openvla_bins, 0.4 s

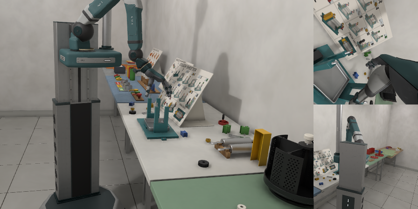R 7 -50 1530, 4 99 -15, 98 0 22, 96, tips 16 -12 123, 21 105 124, 5 106 126. Base. Camera 1389, 6 -96 -26

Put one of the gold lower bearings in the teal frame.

134 81 132 139 134 124 171 127 141 128 128 114 128 128 115 128 128 128 128
